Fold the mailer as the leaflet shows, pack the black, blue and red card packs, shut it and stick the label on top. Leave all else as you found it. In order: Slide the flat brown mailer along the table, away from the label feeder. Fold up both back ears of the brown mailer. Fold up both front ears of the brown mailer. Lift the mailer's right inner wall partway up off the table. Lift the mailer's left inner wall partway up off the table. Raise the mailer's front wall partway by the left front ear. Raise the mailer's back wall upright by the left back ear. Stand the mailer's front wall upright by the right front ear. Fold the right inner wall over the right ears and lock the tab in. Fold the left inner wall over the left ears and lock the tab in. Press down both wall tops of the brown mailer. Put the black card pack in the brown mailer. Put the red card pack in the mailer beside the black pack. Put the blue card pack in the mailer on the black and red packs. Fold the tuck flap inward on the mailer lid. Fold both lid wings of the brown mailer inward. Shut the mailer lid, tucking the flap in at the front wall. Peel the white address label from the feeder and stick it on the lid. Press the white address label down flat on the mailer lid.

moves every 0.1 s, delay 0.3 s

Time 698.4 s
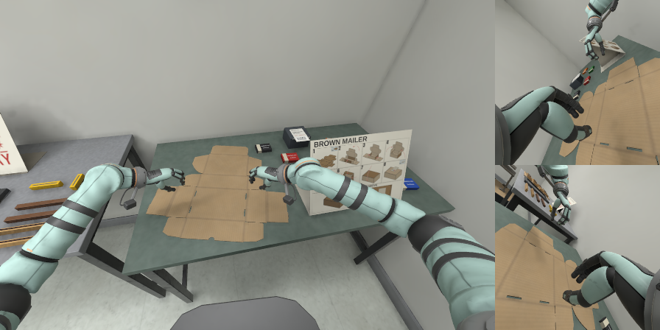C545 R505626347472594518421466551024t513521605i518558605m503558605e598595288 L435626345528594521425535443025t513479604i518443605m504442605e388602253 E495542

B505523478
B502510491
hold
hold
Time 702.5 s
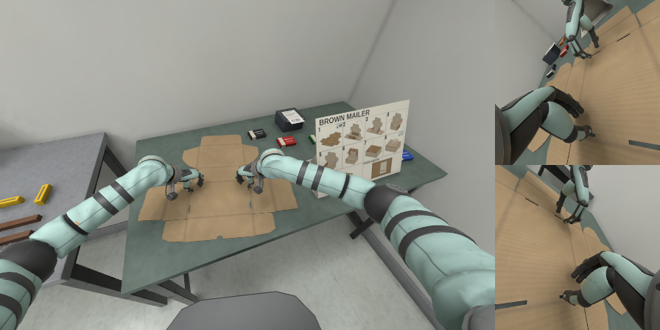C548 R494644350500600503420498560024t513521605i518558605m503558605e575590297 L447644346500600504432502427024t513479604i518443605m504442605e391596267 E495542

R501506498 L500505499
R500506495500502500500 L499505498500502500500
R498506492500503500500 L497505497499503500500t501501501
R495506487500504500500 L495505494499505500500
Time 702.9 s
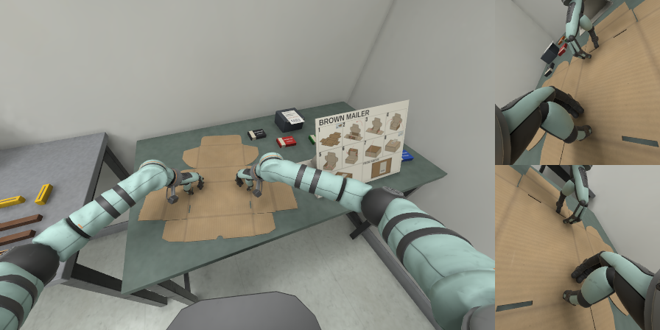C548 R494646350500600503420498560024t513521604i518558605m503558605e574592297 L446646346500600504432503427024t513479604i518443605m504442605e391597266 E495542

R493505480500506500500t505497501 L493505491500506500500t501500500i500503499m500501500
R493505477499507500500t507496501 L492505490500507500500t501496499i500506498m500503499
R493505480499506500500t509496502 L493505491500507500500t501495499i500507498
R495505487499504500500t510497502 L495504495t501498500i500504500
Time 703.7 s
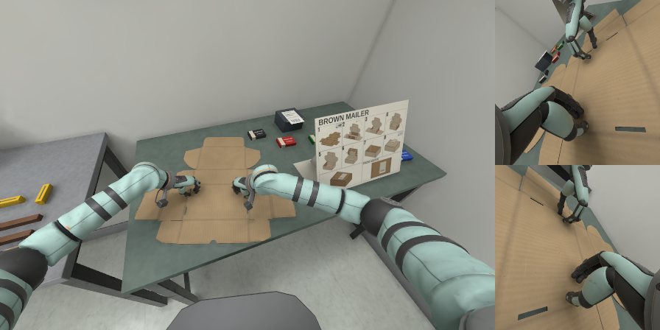C548 R490646341501600503428498570023t508522604i518558605m503558605e574597293 L443647342501600504423503436014t512471602i518445604m504445604e388596264 E495542

R502477500501500501500t500499500 L499475501t500505501i500497500m500498501
R512477511503500504500t494502500i499500500 L490477509502501497500
R521483521505499506500 L484483518504503493500
R516491515504499505500t495502499 L488491514503502495500
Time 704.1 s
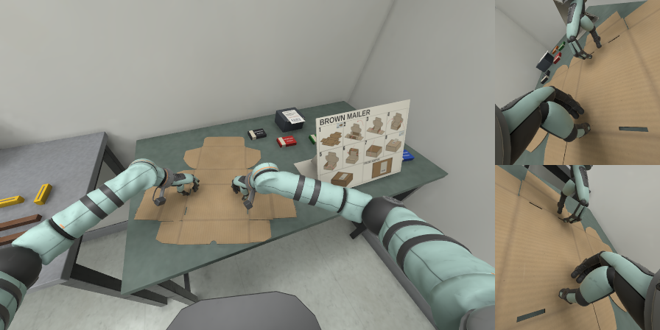C548 R491642339500600503428498570026t520519605i518558605m503558605e575596292 L443642341501600504423503436019t513475604i518445605m504443605e387594263 E495542

hold
hold
hold
hold
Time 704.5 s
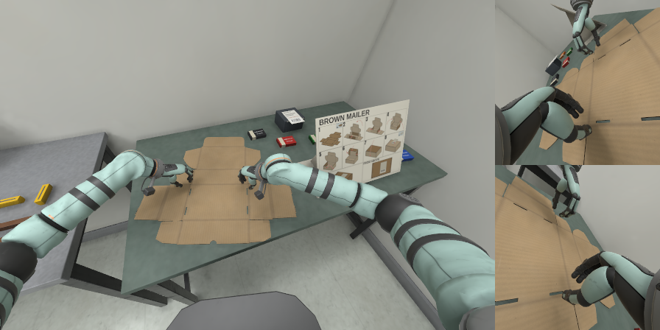C548 R496637346493599508428489569024t513521605i517558605m503558605e581593292 L437637347507599507422510438024t513479604i518442605m504442605e385592265 E495542

hold
hold
R500499499 L502499499
hold
hold
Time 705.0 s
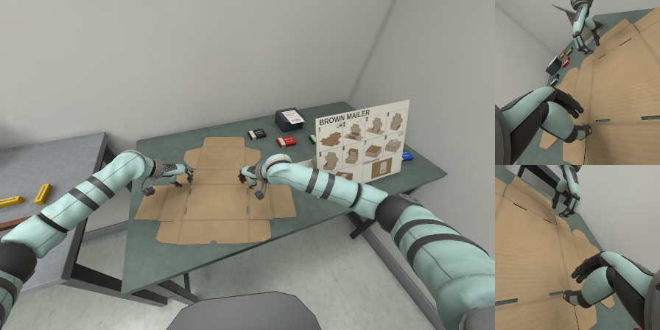C548 R496637346494599509428489569024t513521604i517558605m503558605e582593292 L438637347507599507422510438024t513479604i518442605m504442605e386592265 E495542

L500498499
hold
Lt500501501i500498501m500501500
Lt499508502i499491502m500506497
Lt500519502i498480502m501518481
Lt500526499i496474498m501519467
Lt500525497i496478496m501513466
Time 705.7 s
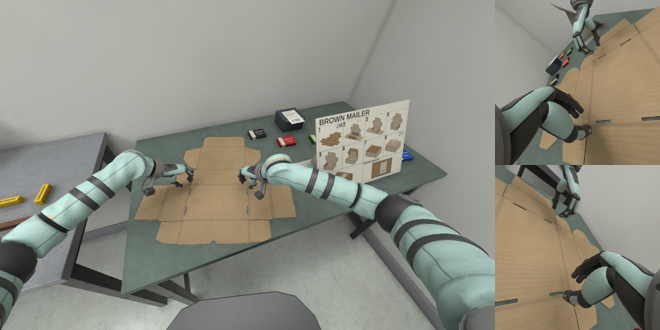C548 R496637346494599509428489569024t513521604i517558605m503558605e581593292 L438637347507599507422510438024t513479604i518442605m504442605e386592265 E495542

Lt500516497i498487497m501504476
Li498494498m501501489
Lm500501495
hold
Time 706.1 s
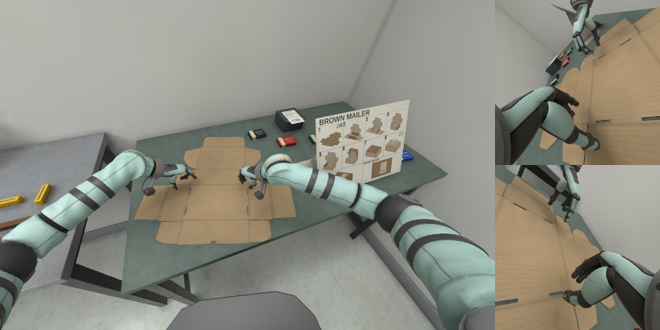C548 R496637346494599509428489569024t513521604i517558605m503558605e581593292 L438637347507599507422510438051t513503605i514417605m504462575e386592265 E495542

hold
Rt500499501i500502501m500499500 Lm500500499
Rt500492502i500509502m500493497
Rt500482502i498520502m501484482
Rt500474499i496526498m501479466
Rt500476497i496522496m501486464
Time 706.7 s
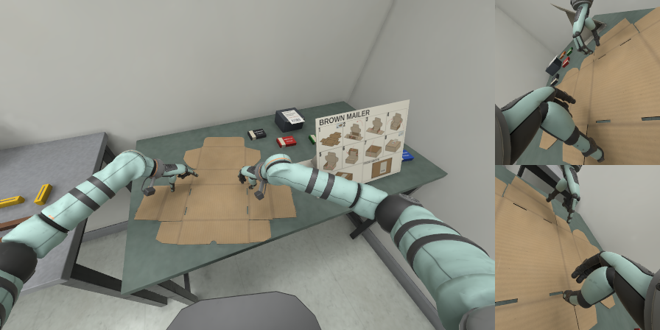C548 R496637346494599509428489569024t513521604i517558605m503558605e581593292 L438637347507599507422510438061t512510603i512411603m505464563e386592265 E495542

Rt500484497i498512497m500495478
Ri498507498m501499489
hold
Rm501500497
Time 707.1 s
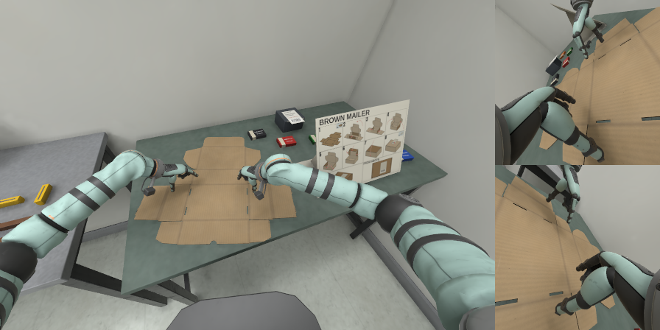C548 R496637346494599509428489569049t513498605i514582606m504537574e581593292 L438637347507599507422510438061t512510603i512411603m505464563e386592265 E495542

hold
hold
hold
hold
R508500507502500502500t500508501i500495501 L495500506502501498500t500496501i500509500
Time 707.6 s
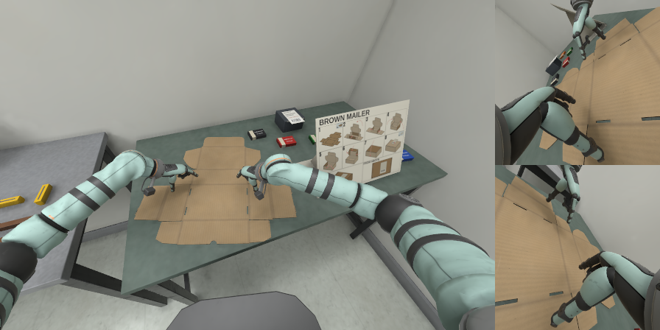C548 R496637346494599509428489569060t512490603i512588604m506537563e581593292 L438637347507599507422510438061t512510603i512411603m505464563e386592265 E495542

R515501516503499504500t500511498i500490497 L489501513503501495500t500492500i500516492
R517502519504498505500t500514492i500488492 L487501515504501494500t500489496i500517488
R517502519504499505500t500512487i500491489 L487501516504501495500t500487490i501512488
R517502518504499505500t500510488i500492488 L487501515504501495500t500488487i500503494
R517501518504498505500t500506499i501495499m500500499 L487501515504501495500t500491491i500499499
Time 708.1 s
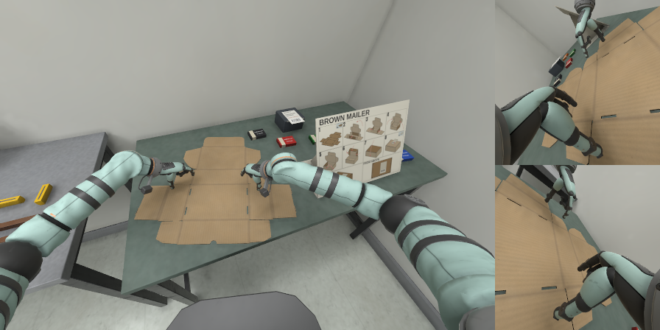C548 R499638350491599511428486568050t513496604i512582606m506537563e583593292 L435638350511599509422514439052t513507604i512420603m505464562e387593266 E495542

R517501518504498505500t500500499i500500498m499500500 L487501515504501495500t500494500i501507498m500500499
R517501519504499505500t500501499i500500499 L487501515504501495500t500501500i500502500m501500500
R516502519504499505500t500510496i501490496m500500498 L486501515504500495500t500498498i500503499m501500500
R515502517504499505500t500501498i500500498m501500500 L487501514503500496500t501489495i501507498m500500498
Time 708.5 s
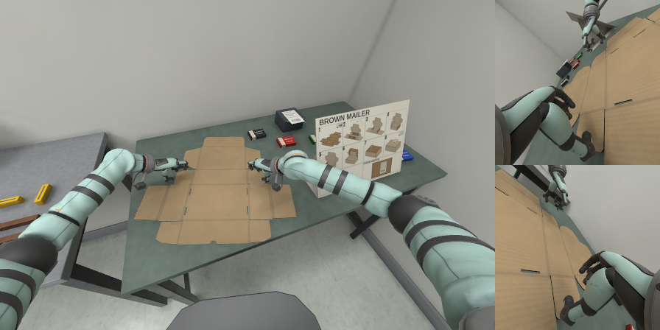C548 R507639360482597517428475564030t513510594i513569595m506537562e587591291 L429639359521597515423526442031t513491592i513430592m505464562e391594268 E495542

R510499510503500503500t500502499i500498499 L493500508502500498500t500499497i500498500m499500500
Rt500496499i500503499m500500501
R500498498i500501499 Lm500500501
L500498498
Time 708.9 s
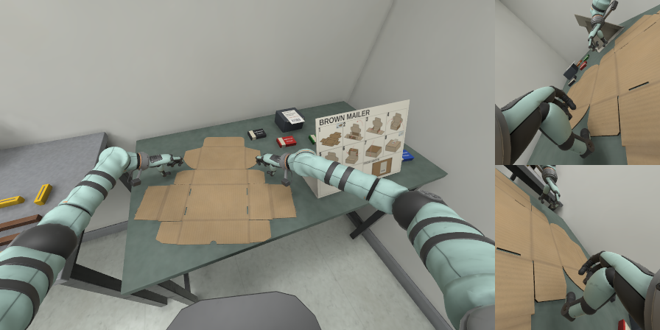C548 R513640368474594522429466562024t513514591i513566592m506537562e588588291 L423640366528594519424534444022t513485591i514438590m506463561e398593274 E495542

hold
R500499499
R500506499 L501505499
R500519499 L501518499
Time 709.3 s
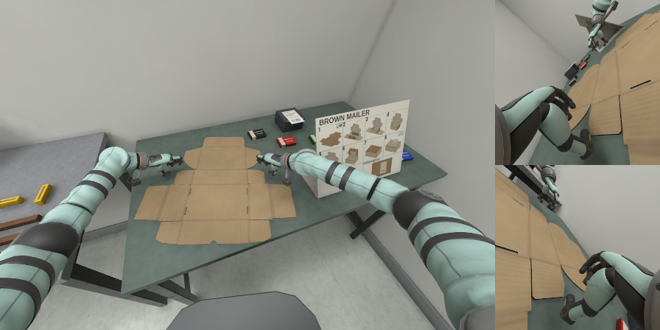C548 R514640368474594522429466562028t513511590i513568591m505537562e589588292 L423640366528594520424534444029t513489590i513432591m505464562e398593275 E495542

R500522499 L501522498
R499514498 L501514498
R498506498 L502505499500500500500
R496502498e494500503 L505501499
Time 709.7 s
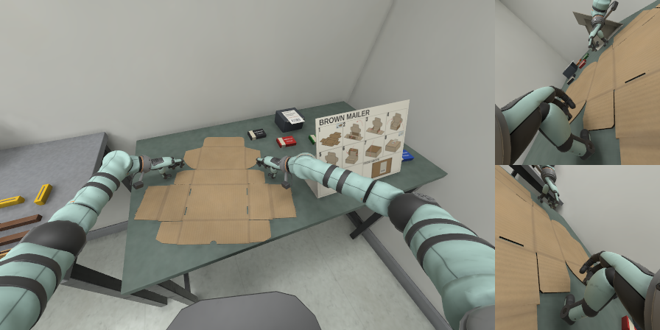C548 R514646368474594522429466562028t513511590i513568591m505537562e587590291 L423646366528594520424534444029t513489590i513432591m505464562e401594276 E495542

R494502499e494499504 L507501499
R493502499 L507500499
R493502499t502499500 L506500499
R493502499 L504500499t501500500
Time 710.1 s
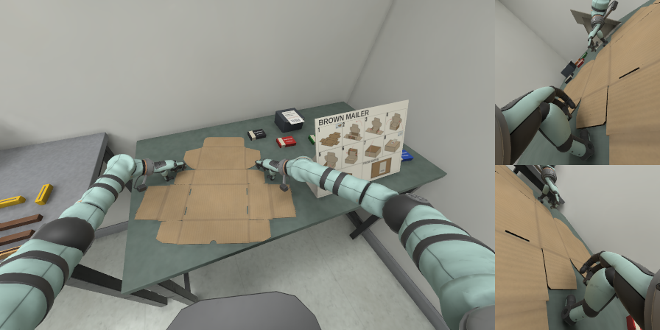C548 R513648369475594522429466562028t512511590i513568591m505537562e585592292 L424649367528594520424534445029t512489590i513432591m505464562e404594279 E495542

R495499498t503499500 L503498499
R496494498 L503493500t502500500
R496488498t505500500 L504487499
R495482498 L506482498
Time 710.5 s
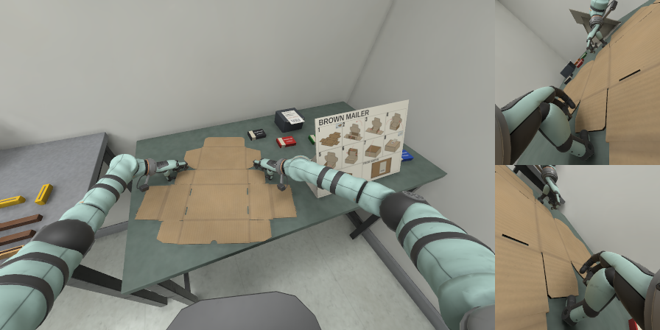C548 R511648369475594522429467562028t511511590i513568591m505537562e583591293 L426649366527594520424534444029t512489590i513432591m505464562e404595278 E495542

R492480497t505501500 L508480498t503498500
R489480497 L511480498
R486481498t507502500 L514481498t505498499
R483482499 L517483499
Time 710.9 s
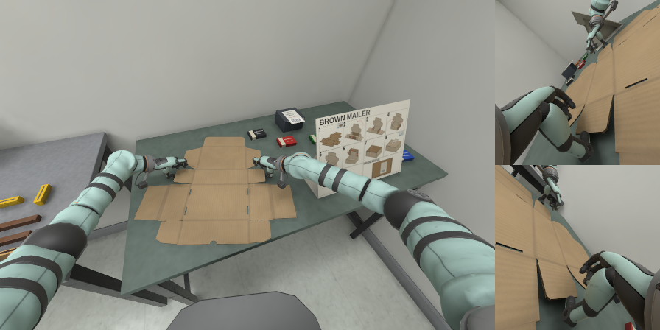C548 R510645368475594522429467562029t511510591i513568591m505537562e585590292 L427644366527594520424534444030t511490591i513432591m505464562e401595275 E495542

R479484499 L520486500t506497499
R475488498499500500500 L524489500499500500500t506498499
R471493499498501499500t507501499 L528493500498498502500t506499500
R468499499497503497500 L530498501497495503500t505501500
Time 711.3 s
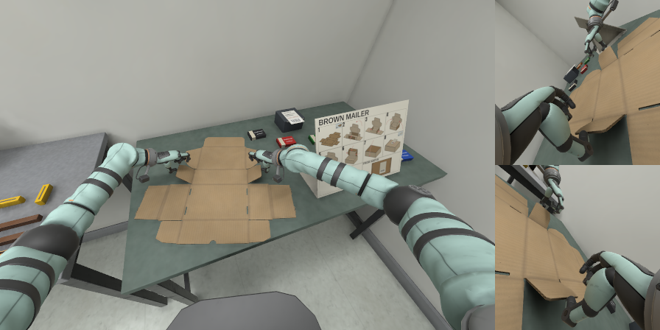C548 R505635369475594522429466561029t511510591i513568591m505537562e584588295 L432635367527594520424534445028t511489590i513432591m505464562e398594275 E495542

R467506499497505497500t507498500 L530505501497492503500t504503501
R469514500497507497500 L530513502497490503500t503505501
R472516501498508497500t502496500 L527519501497489503500t500506501
R476518499498508496500t501497500 L524518501497488503500t499504500
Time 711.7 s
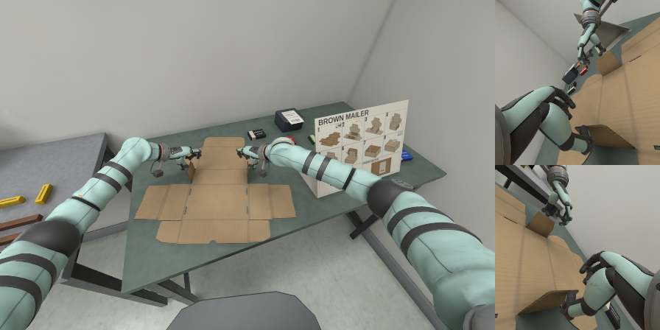C548 R492632369479596519429471564024t515516589i513568591m505537562e576587299 L444632367522596518425529440024t516484589i513432591m505464562e399593277 E495542

R481519498498507497500 L519519500498489503500t498502500
R486519499499505499500t499498500 L514518499499491501500t498501500
R491516499500504500500 L510516499500494500500t498501500
R496510499t498499500 L506511499t498500500
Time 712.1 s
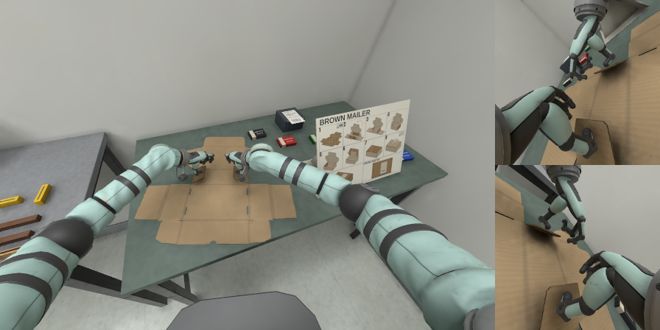C548 R481641368486598516435479573029t519511590i513568591m505537562e562592298 L455641368515598516436521427030t516490591i513432591m505464562e404595277 E495542

R499505499t497500500 L503506499
Rt496500500 Lt499499500
R502499500500499500500t496500500 L498498500e497496502
R506490501500498500500 L495489500500502500500
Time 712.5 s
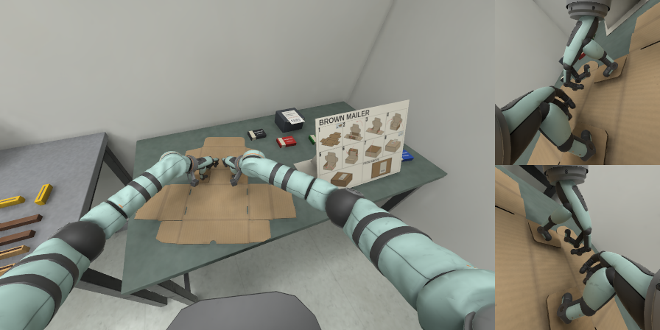C548 R478646369487598516438479576029t517510591i513568591m505537562e554595298 L459646368513598516441521422030t514491591i513432591m505464562e408598278 E495542

R512479501501496501500 L489477499501507499500
R520470498503493503500t499500500 L482470496503512498500
R529466496503493502500t499500500 L479470495503510498500
R537465497499494499500t501500500 L479475497501504499500t500499500
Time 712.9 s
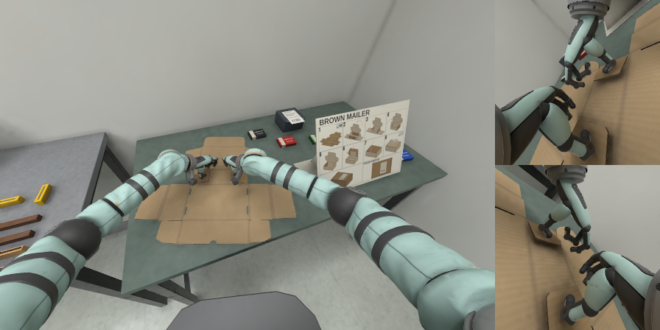C548 R479645368487598515437480575029t513511591i513568591m505537562e555594298 L458645368513598516440521423029t513490591i513432591m505464562e407596278 E495542

R536472488498496499500t501500500 L479480499498500501500
R528485468500497501500e542495488 L479482499497498502500
R521493454501498502500 L479486487499499501500
R519495450502498502500 L481491467501500499500
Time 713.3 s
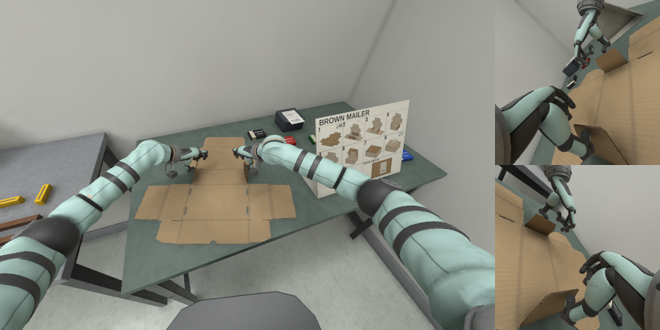C548 R493630368484597516430478568029t512511591i513568591m505537562e571588299 L448633367517597517431524431029t513489591i513432591m505464562e399592277 E495542

R518496449502498502500 L483494453502501498500
R518496448502499503500 L484495448502502497500
R518496449501499503500 L484497449502502497500
R519496450501498503500 L485497450502501497500
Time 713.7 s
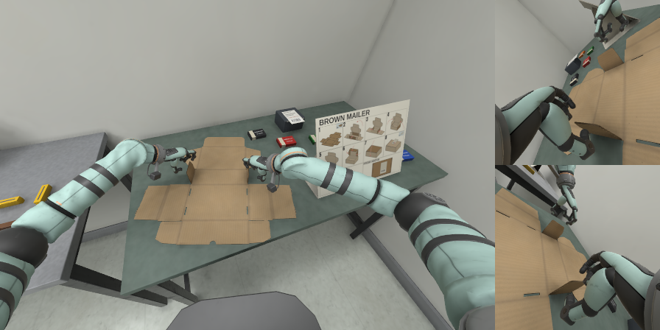C548 R502627348481597518429474565028t513511591i513568591m505537562e589589290 L438628358516597516432523430028t513489591i513432591m505464562e389589270 E495542

R519501452502498503500 L485497450502501497500
R518508453502498502500 L484497450502502497500
R514520462501499502500 L484500450502502497500
R508537479 L485507452502502497500
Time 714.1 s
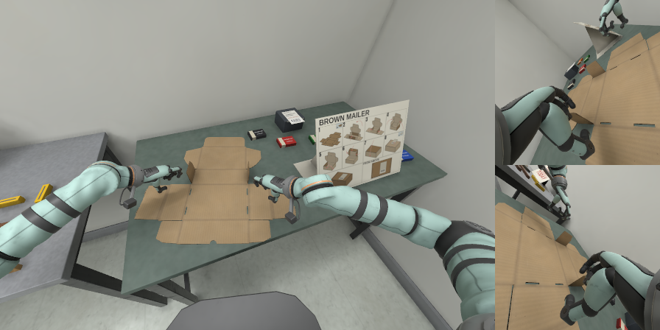C548 R510626327477595521429469563028t513511591i513568591m505537562e604592276 L431626336520596520432529433028t513489591i513432591m505464562e374589251 E495542

R503536492 L489521463
R500517498 L494538481501501499500
L498536493
L500517498
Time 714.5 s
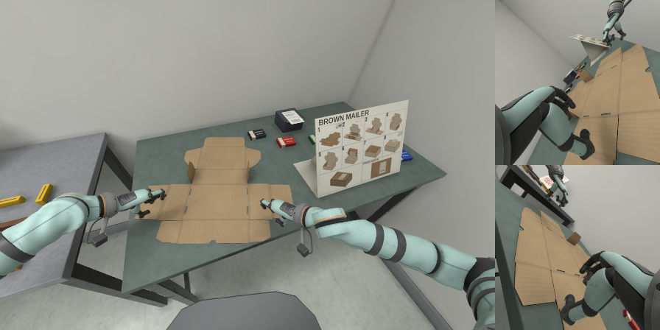C548 R515638314474594522429466562028t513511591i513568591m505537562e610598261 L425629316524594523431533435028t513489591i513432591m505464562e366584230 E495542

R501498499
hold
hold
hold
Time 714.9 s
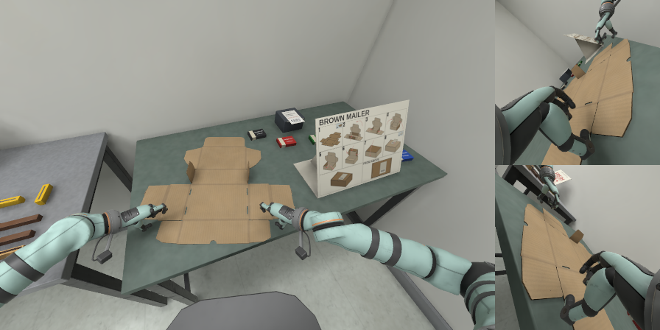C548 R515640314474594522429466562028t513511591i513568591m505537562e609600259 L424640312525594523431534436028t513489591i513432591m505464562e369591223 E495542

hold
R500499501 L499498500
hold
hold
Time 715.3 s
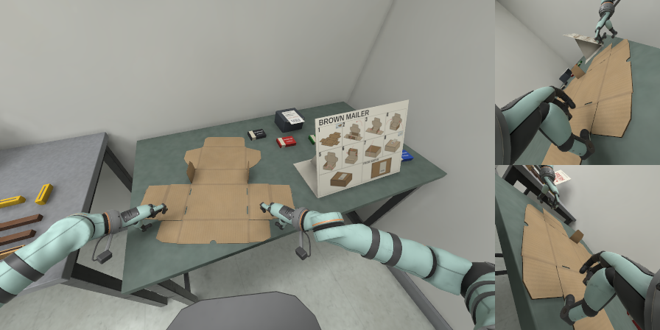C548 R515640314474594522429466562028t513511591i513568591m505537562e609600259 L424640312525594523431534436028t513489591i513432591m505464562e369591223 E495542

hold
R500512498 L501512500
R500524498 L500524501
R500520499 L500520500
R500510499 L501510499500500500500
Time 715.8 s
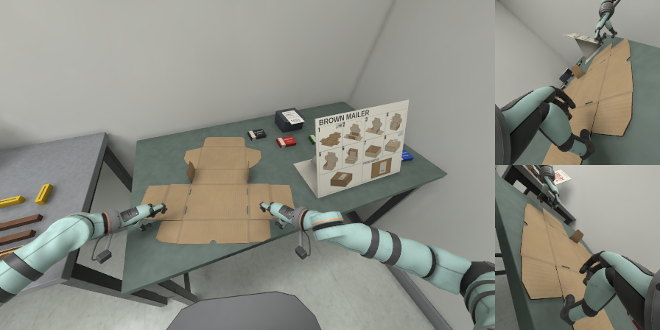C548 R515640314474594522429466562028t513511591i513568591m505537562e609600259 L423640312525594523431534436028t513489591i513432591m505464562e369591223 E495542

R497504499 L504503499
R495502499 L506501499
R494501500 L506501500
R494501500t502500500 L506500501t501501500
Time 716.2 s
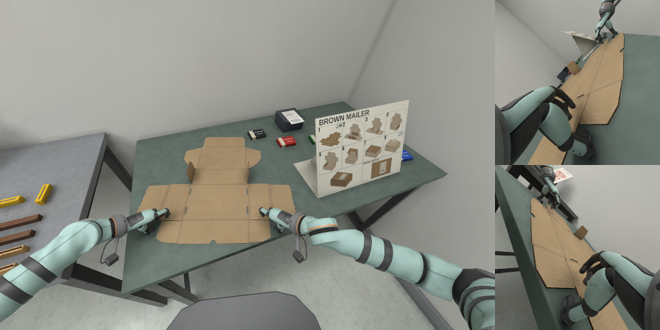C548 R514648314474594522429466562028t513511591i513568591m505537562e607603257 L423648313525594523431534436028t513489591i513432591m505464562e372596223 E495542

R494501500 L506500500
R496500500t503500500 L505500499
R498496500 L503496499t503501500
R497491499t504500500 L503491499
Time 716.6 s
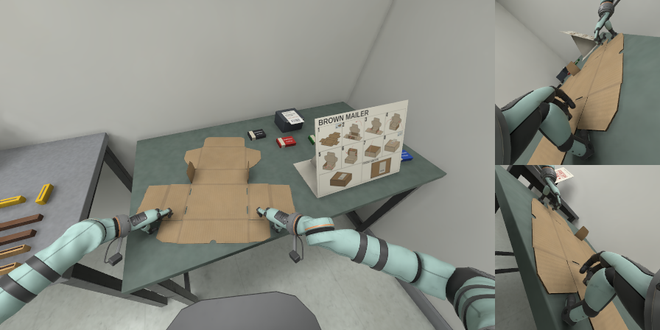C548 R512648314475594522429467562028t511511590i513568591m505537562e605605258 L426648313525594523431534436028t512488591i513432591m505464562e372597225 E495542

R496485499501501501500t504500500 L504485499
R494481499 L506481499t505499499
R492480498 L509480499t505498499
R489481499t505502499 L512481499t506497499
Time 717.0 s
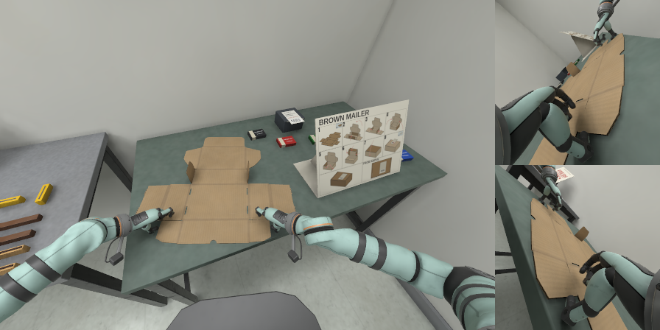C548 R511647314475594522429467562029t511510591i513568591m505537562e605605258 L427647313525594523431534436030t510491591i513432591m505464562e372596224 E495542

R485482499t506502499 L515482499
R482483499 L518484500t507498499
R478487500499500500500t507502499 L522488500499500500500
R474490500499501499500 L526491500498500500500
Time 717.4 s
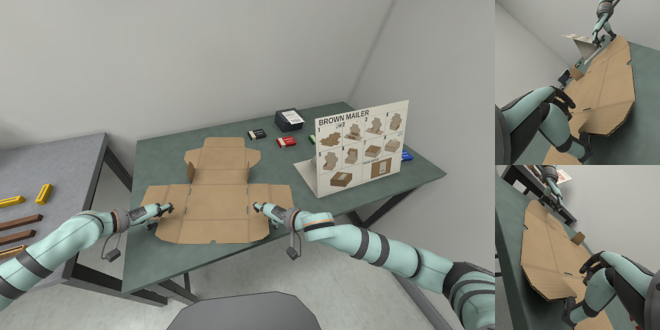C548 R509639314475594522429466562030t510510591i513568591m505537562e604604261 L429639313524594523431534436030t510490591i513432591m505464562e369591226 E495542

R470495501498503498500t507500500e470514516 L530496501498498501500t506501500
R468501501497504497500t505498500 L531501501497496503500
R468509500497505497500t503496501 L531509501497494503500t504504501e524532510
R471516500497507497500t500493501 L529515502497493503500t502506501e529536506
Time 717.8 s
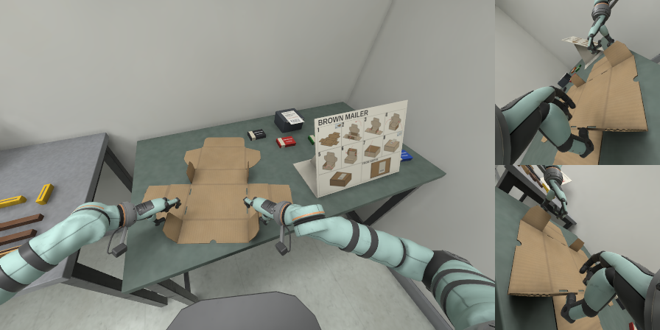C547 R500632315476595522429468562025t513514590i513568591m505537562e597607268 L437632314524595522430532436026t513486590i513432591m505464562e369591231 E495542

R475517500497507497500t500496501 L526517500497493503500t500504501e528531505
R479519499497507497500t499497500 L523519499497493503500t499503500e526526503
R484520499498506498500t498498500 L518520499498494502500t498502500e523521500
R489518499500505500500t497499500 L512518500500495501500t497501500
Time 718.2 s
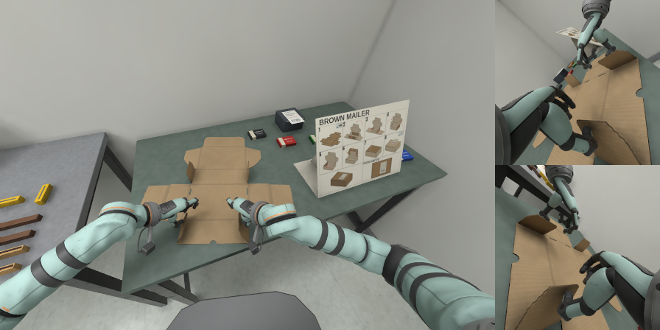C548 R487636314483597518432475569028t518512590i513568591m505537562e581614271 L451636314517597518434525429028t518488590i513432591m505464562e379603235 E495542

R494513499t497500500 L507513500t497501500
R497508499t497500500 L504508499500499500500t497500500
R499504499t498501500 L502504499
R501502500t499501500 L500501500t499499499
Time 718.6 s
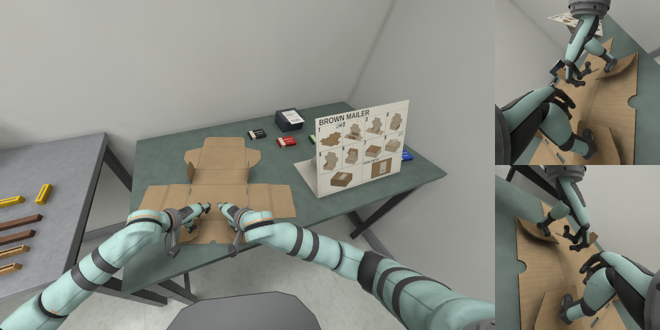C548 R480644314487598515438480576030t516509591i513568591m505537562e570619269 L458644314513598516439521423030t516491591i513432591m505464562e389613235 E495542

R504494501500499500500 L497493501500501500500
R509484501500497500500 L492483501501503500500
R516474500502495502500 L485474499503505498500
R524469497504493503500 L478469496503507497500
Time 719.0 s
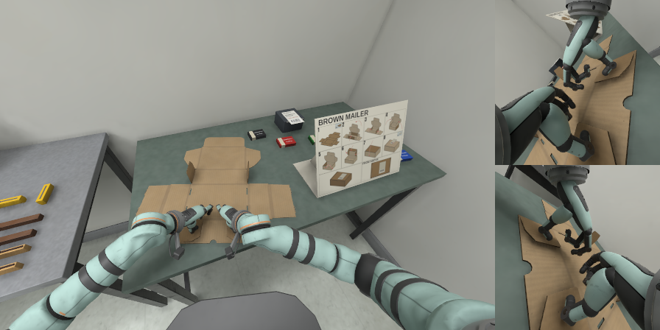C547 R478647315487598516439479576029t512511591i513568591m505537562e569620269 L459647315513598516441520422030t512490591i513432591m505464562e391614236 E495542

R533466497501493501500t501500500e538478511 L469467496500507500500
R540468501498494498500 L466468500497506503500t501500500
R542481513499492499500 L487479513496507504500
R542494524500490502500 L512491525495509505500
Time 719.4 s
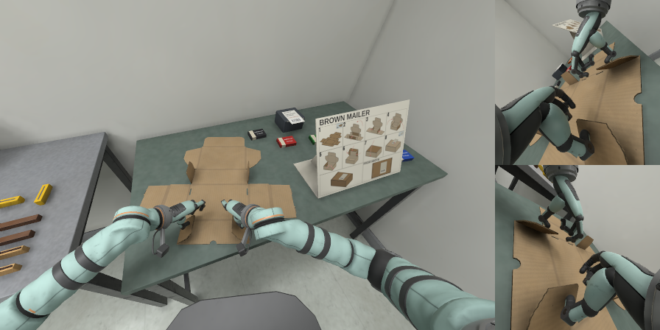C548 R485637314484597518434476571029t512511591i513568591m505537562e578616270 L453637313516597518436524427029t512489590i513432591m505464562e381605235 E495542

R543499529501489503500 L524498529495510505500
R543499529502488504500 L525502528496510506500
R542498527503488504500 L524509525497508505500
R541498527503489504500 L523514522497506504500
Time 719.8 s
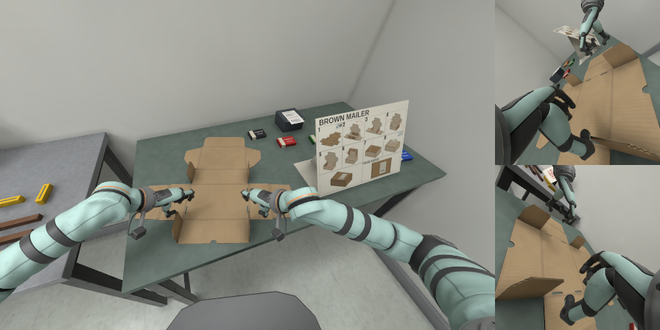C548 R503629320482597514425477563029t513511591i513568591m505537562e598602274 L447628319512599511427516434029t513489590i513432591m505464562e375593246 E495542

R541502527502490504500e514469503 L522519519498505504500
R540507527502491503500e505494497 L521523518499504503500
R531520518503493503500e497517492 L521524517498503503500
R521531508502495502500 L519522515498503503500
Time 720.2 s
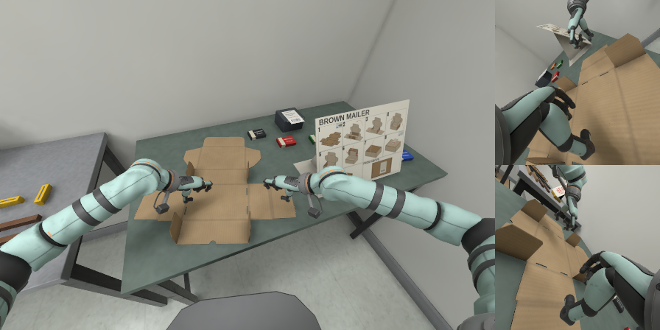C548 R521629332474596514417471547029t513511591i513568591m505537562e611582274 L457633330506600503418506444029t513489590i513432591m505464562e385594263 E495542

R510522501 L511512508500502502500
R502507498 L503503502
hold
hold
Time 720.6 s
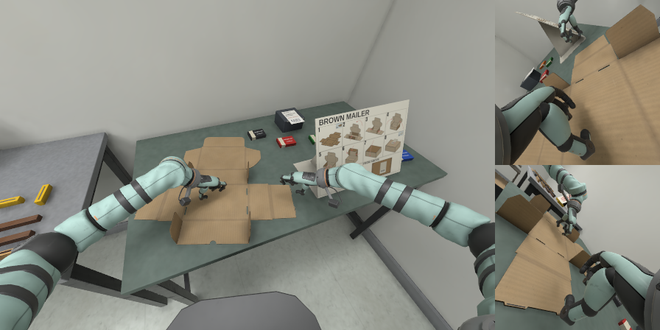C548 R536638341468594513414466537029t513511591i513568591m505537562e611586271 L466644338501600499414500449029t513489590i513432591m505464562e398597272 E495542

hold
hold
hold
R498498499
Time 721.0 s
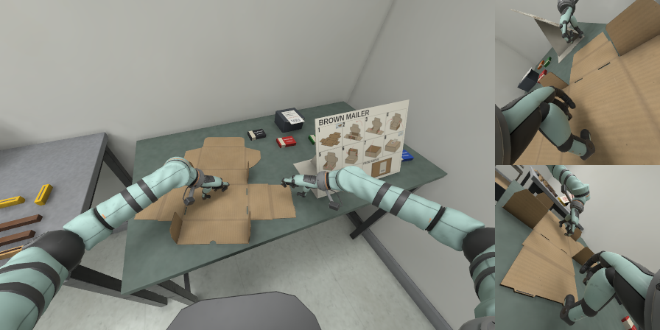C548 R536640341469594513414466537029t513511591i513568591m505537562e611587271 L467645339500600500414500449029t513489590i513432591m505464562e400598273 E495542

R498498499
hold
hold
R500512499 L499505499
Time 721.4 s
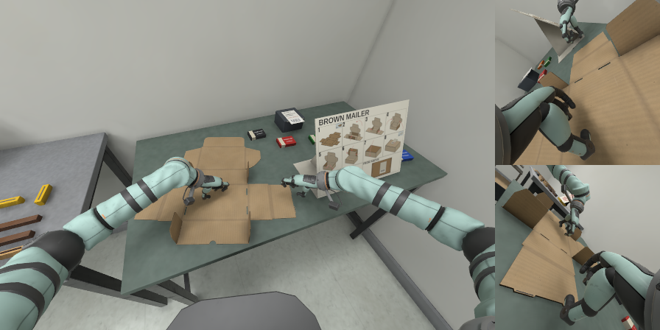C548 R536640341469594513414466537029t513511591i513568591m505537562e611587271 L467645339500600500414500449029t513489590i513432591m505464562e399598273 E495542

R500524499 L499512499
R499520499 L499511498
R498510499 L499508499
R495503499 L500506499
